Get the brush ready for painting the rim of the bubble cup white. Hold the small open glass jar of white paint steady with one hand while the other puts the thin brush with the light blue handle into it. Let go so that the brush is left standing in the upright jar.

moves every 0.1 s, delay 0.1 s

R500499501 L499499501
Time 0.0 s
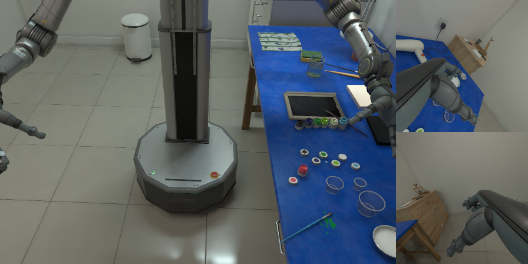C542 R386650401578553467475479406114t518487647i525624648m505625649r485625645l467623622e355635528 L620649412432529433427484567114t518513647i525376648m505376649r485375645l467377622e635619550

Lm500502500
Li498500500m500523498r500513501l500503501
Li495500500m500552482r500549492l502526508
Li494500499m502563454r502569465l507563495
Lm503544450r503557437l509571462
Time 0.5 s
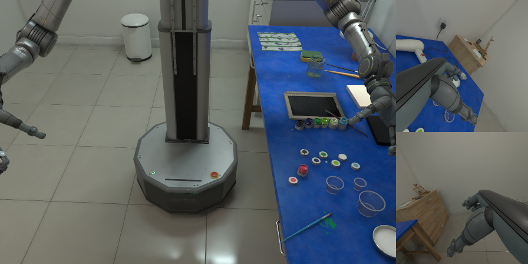C542 R386650401578553467475479406114t518487647i525624648m505625649r485625645l467623622e355636528 L620649412432529433427484567105t518513647i523376648m504404645r485396645l467386626e635619550

Li498499500m502518465r503526446l506545446
Ll501512458
Lm500502492l500499484
Lm500500495r500500498l500498494
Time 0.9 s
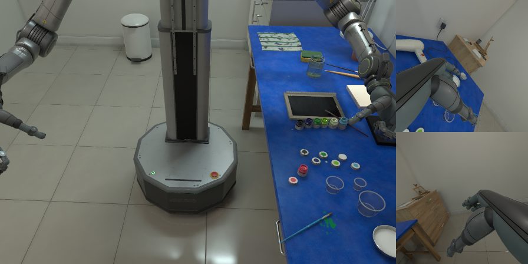C542 R386650401578553467475479406114t518487647i525624648m505625649r485625645l467623622e356636528 L620649412432529433427484567083t518513647i519375648m507448593r488453580l474455575e635619550

Ll500499496
Ri501500500r500488501l500497501 Ll501500498
Ri502500500m502500500r500451492l502474508 Ll501500499
Ri503500500r502430465l507437495
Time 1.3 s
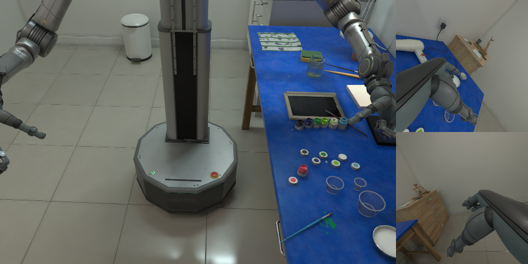C542 R386650401578553467475479406114t518487647i525624648m505625649r485622645l467622623e356636528 L620649412432529433427484567083t518513647i519376648m507448589r488453579l474454571e635619550

Rm502500500r503442437l509429462
Rr503474449l506455446
Rl501488458
Rl500501484
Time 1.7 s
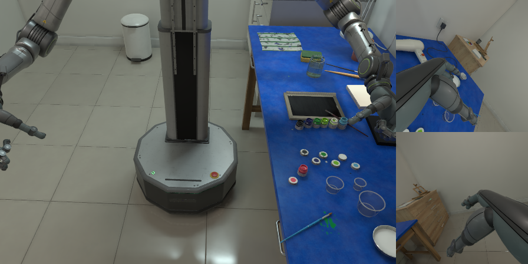C542 R386650401578553467475479406114t518487647i528624648m507625649r488547588l475544590e356636528 L620649412432529433427484567083t518513647i519376648m507448589r488453579l475454571e635619550

Ri500499500r500501495l500502494 Li499503501
R505499502500498499500t500503501i500494501m500496500l501501496 L498500499501501499500t500496501i499509502
R514499503501495497500t500507501i500491501m500493500 L495503495502502497500t500493501i500512501
R526499504501492494500t500510501i500489500m500490500 L490507490503503495500t500490501i500512501
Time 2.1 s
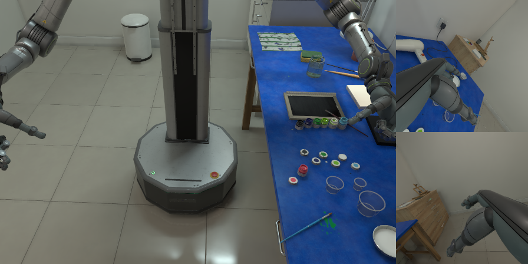C542 R386650401578553468475479405114t518488647i528621649m507624649r488548579l475546572e356636528 L620649412432530433427484567080t518512647i518380649m507448589r488453579l475454571e635619550

R535499505501489492500t500511500i500490500m500490500 L487510486504504493500t500490500i500510499
R544498507502486490500t500510500i500490500m500489500 L484513482506505491500t500490500i500510500
R550497509502484488500t500510500i500490500m500489500 L482515480507505489500t500490500i500510495
R554497511502483487500t500510500i500489500m500489500 L479518477507506487500t500490500i500510490
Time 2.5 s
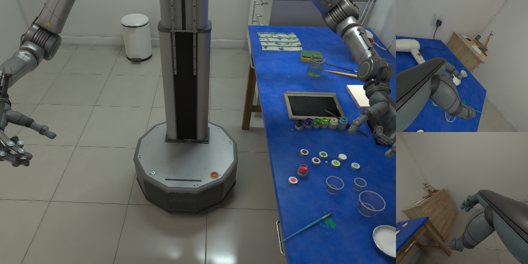C542 R397649403585547478485482403090t518501648i528607649m507611649r488548579l475546571e360638525 L617653407431537438429486569059t518499648i518395649m507448589r488453579l475454571e632622545

R556497512501482486500t500511500i500490500m500490500 L477520475508506486500t500490495i501510485
R557496513501481486500t500510500i500490500m500490500 L475521474508507486500t500489488i502509485
R557496513501481485500t500510500i500489500m501489500 L474522473508507485500t500490484i501509491
R557496514501481485500t500510500i500489500m501489500 L473523473508507485500t501493485i501509496
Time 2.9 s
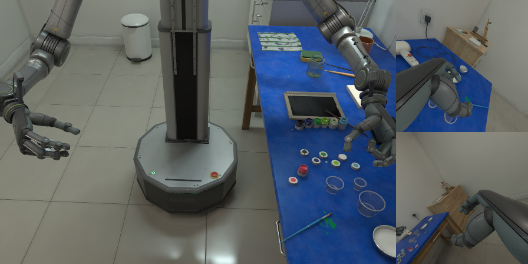C542 R417648407594533497502484401063t518514648i528594649m507597649r488548579l475546571e370642519 L609660399434553446433490573037t519485643i519410633m507448589r488453579l475454571e625628534

R557496513500482485500t500509500i500489500m500489500 L473523473508506485500t501493491i501510499
R556496514500482486500t500510500m500489500 L473522474507506485500t501491496i501505500
R556495514500482486500t500510500i500494500m500490500 L473522475507507485500t501490499i501505500
R557495514501481486500t500510500i500495500m500495500 L473521476507507485500i500505500
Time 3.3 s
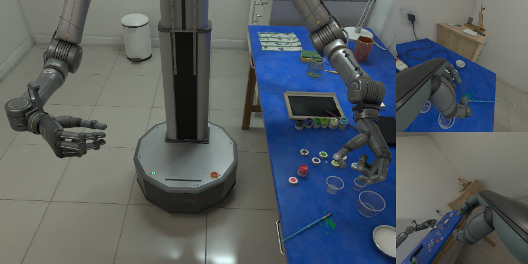C542 R436646412597516517520483404038t518526648i528580649m508582649r488548579l475546571e383644512 L601669391441568457437495578022t520474628i521421629m507448589r488453579l475454571e615633521

R557495515501481486500t500504500m500497500 L474520478507507486500t501494500i500504500
R556494515501482486500 L477519480507506487500t500501499i500502499
R554494515501483487500t500505498i500497499m500496499r500500499l500500499 L479517483506505488500t501493497i502510496m500500497r500499497l500499498
R551494514501484489500t500502500i500500499m500499500r500499500l500501500 L481515486505505489500t500501500i500501500m500501500r500499500l500500499
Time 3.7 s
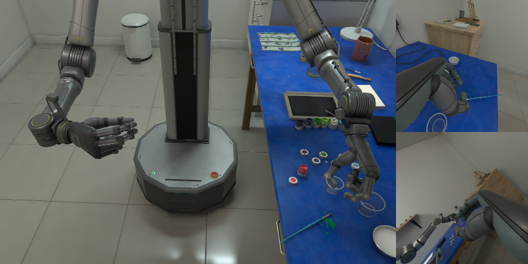C542 R456644418592500538537479410025t518534648i528576649m508576649r488548579l475546571e398645504 L593678383449580467444498582012t521466628i521425629m507448589r488453579l475454571e605637509

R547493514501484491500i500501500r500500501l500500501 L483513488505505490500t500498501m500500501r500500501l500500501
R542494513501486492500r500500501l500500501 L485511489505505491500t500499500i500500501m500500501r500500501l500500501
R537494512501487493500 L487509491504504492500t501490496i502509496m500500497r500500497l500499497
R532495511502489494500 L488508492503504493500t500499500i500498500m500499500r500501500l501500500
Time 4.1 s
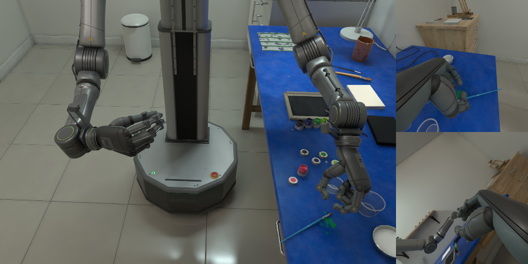C542 R474642423582487556552474418022t518536648i528576649m508575649r488548579l475546571e414642496 L587684378459588476449500586006t521463627i522428629m507448588r488452578l474453571e595637500

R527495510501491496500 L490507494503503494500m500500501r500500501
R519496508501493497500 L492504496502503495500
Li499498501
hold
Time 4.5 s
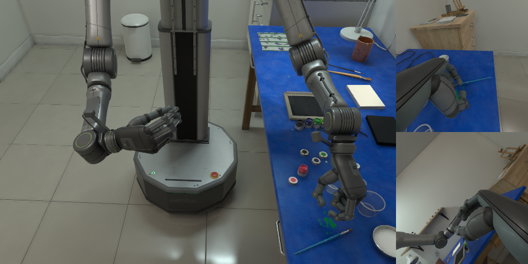C542 R482640426575482563558473423022t518536648i528576649m508575649r488548579l474546571e419640493 L584686376463591480452500588007t521462627i522426629m507448588r488452579l475453571e592637497

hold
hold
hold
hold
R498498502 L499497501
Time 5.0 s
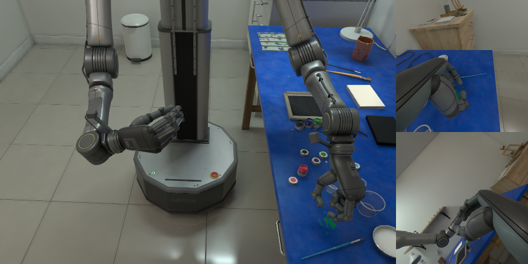C542 R483640426574482564559473424022t518536648i528576649m508575649r488548579l474546571e420640492 L584687376464591481453500588008t521462628i521425630m507448588r488452579l475453571e592637497

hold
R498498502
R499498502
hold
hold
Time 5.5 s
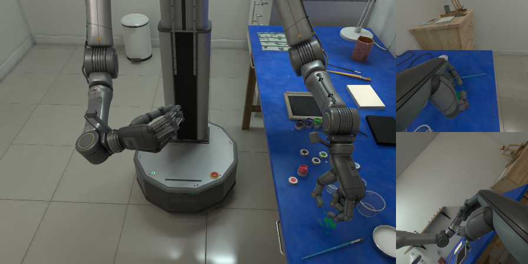C542 R482640427574482564559473424022t518536648i528576649m508575649r488548579l474546571e420640493 L584686376464591481453500588008t521462628i521425630m507448588r488452579l475453571e592637497

L502495493501502500500
L504491485501504500500
L507484475501507500500
L508481471501508499500
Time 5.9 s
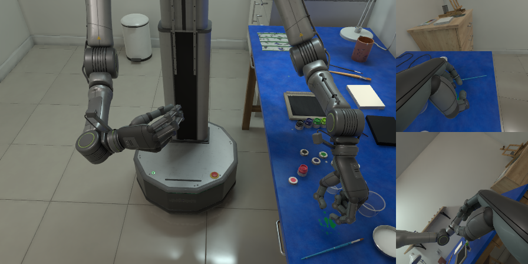C542 R482640427574482564559473424022t518536648i528576649m508575649r488548579l474546571e420640493 L585685373464591482455499589008t521462628i521425630m507448588r488452579l475453571e592635494

L509477469501509499500
L509475471500508500500
L509475474500507500500
L508476478499506500500
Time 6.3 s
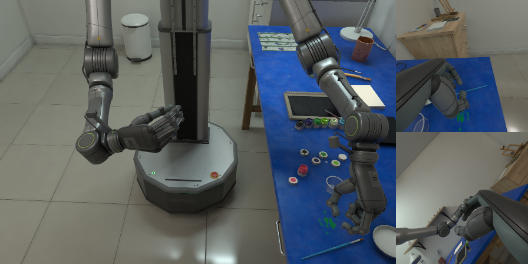C542 R482640427574482564559473424022t518536648i528576649m508575649r488548579l474546571e420640493 L588677362462592488465498594008t521462628i521425630m507448588r488452579l475453571e593623479

L507478482499505500500
L505481486498504500500
L502487491
L501492496499501500500
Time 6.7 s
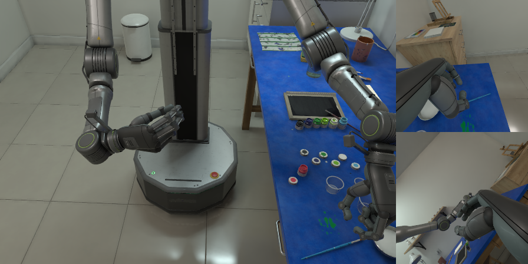C542 R482640427574482564559473424022t518536648i528576649m508575649r488548579l474546571e420640493 L590671356461591488470500596008t521462628i521425630m507448588r488452579l475453571e594616472

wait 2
L499498502
hold
R499501501 L499501502
R499507501e500506496 L498507502e497506496
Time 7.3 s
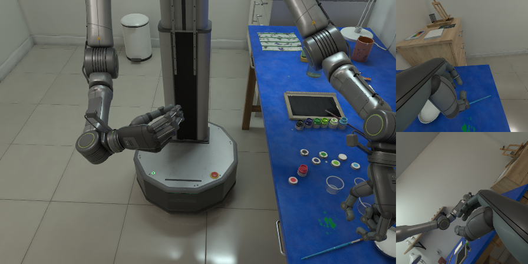C542 R482640427574482564559473424022t518536648i528576649m508575649r488548579l474546571e420640493 L591671355461591488471500596008t521462628i521425630m507448588r488452579l475453571e594616472

R499517501e500515496 L498516502e497515495
R499526501e500522496 L498525501e497522495
R499531501e500524495 L499530501e496524495
R499530501e500524495 L499529501e496524495
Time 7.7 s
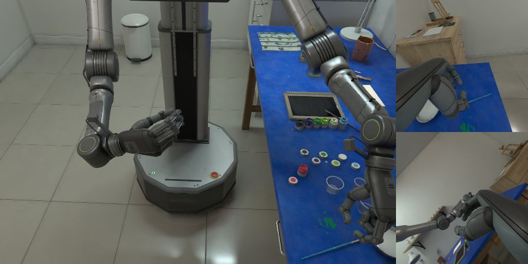C542 R482645427574482564559473424022t518536648i528576649m508575649r488548579l474546571e420645493 L591676356461591488471500596008t521462628i521425630m507448588r488452579l475453571e594620472

R499527502e500524496 L499527502e497524496
R499522502e500525497 L499522502e498523496
R499514502e500521499 L499514502e499519497
hold
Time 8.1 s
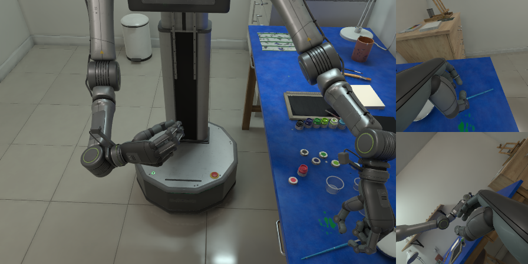C542 R482655427574482564559473424022t518536648i528576649m508575649r488548579l474546571e420654492 L591686356461591488471500596008t521462628i521425630m507448588r488452579l475453571e593630472

hold
hold
hold
hold
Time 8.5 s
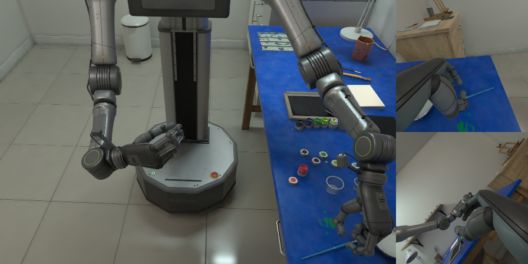C542 R482657427574482564559473424022t518536648i528576649m508575649r488548579l474546571e420657493 L591688355461591488471500596008t521462628i521425630m507448588r488452579l475453571e594633472

L494508500
L490517498
L487525498
L488526498
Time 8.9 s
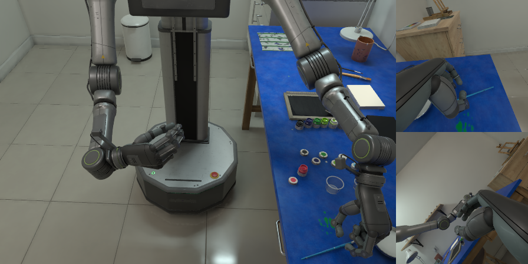C542 R482657427574482564559473424022t518536648i528576649m508575649r488548579l474546571e420657493 L589691355461591488471500596008t521462628i521425630m507448588r488452579l475453571e592633471

L492525500
L495521501
L497516501
L499511501
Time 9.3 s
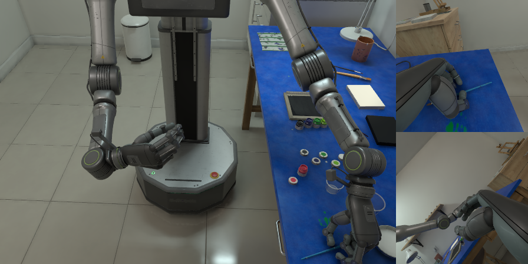C542 R482657427574482564559473424022t518536648i528576649m508575649r488548579l474546571e420657493 L587700354461591488471499596008t521462628i521425630m507448588r488452579l475453571e588632468

L499508502
hold
Lt499500502
L499507504
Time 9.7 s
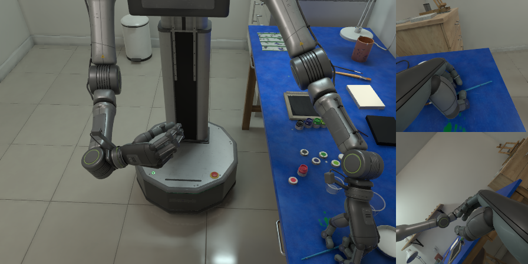C542 R482657427574482564559473424022t518536648i528576649m508575649r488548579l474546571e420657493 L586701354461591488471500596007t521462627i521427628m507449588r488452579l475453571e586630466

Li499498502
R500499500
Lt498501503
L499505504i499497503
L499503504
L499501504
